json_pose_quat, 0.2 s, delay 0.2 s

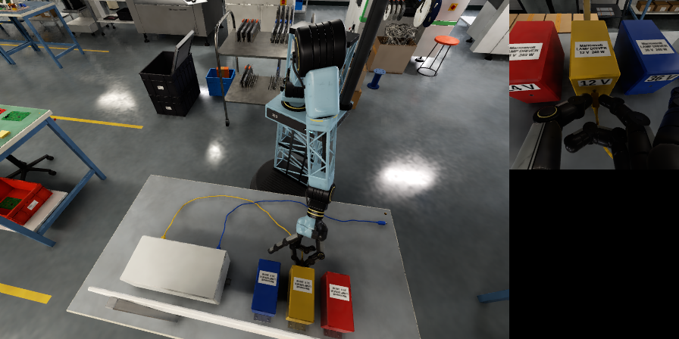R 658 426 864, 71 26 -66, 35 -94 0, 9, tips 0 -15 174, 30 126 156, 0 18 178, -30 -25 119. Base. Camera 946 438 1712, -48 -40 -78, -62 78 -2
{"arm": {"position": [0.658, 0.426, 0.864], "rotation": [0.073, -0.897, -0.160, -0.406], "gripper": 0.009, "thumb": [0.000, -0.015, 0.174], "index": [0.030, 0.126, 0.156], "middle": [0.000, 0.018, 0.178], "ring": [-0.030, -0.025, 0.119]}, "base": [0.000, 0.000, 0.000]}

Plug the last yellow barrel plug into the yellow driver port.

{"arm": {"position": [0.660, 0.427, 0.864], "gripper": 0.000, "thumb": [0.000, -0.009, 0.172], "middle": [0.000, 0.008, 0.175]}}
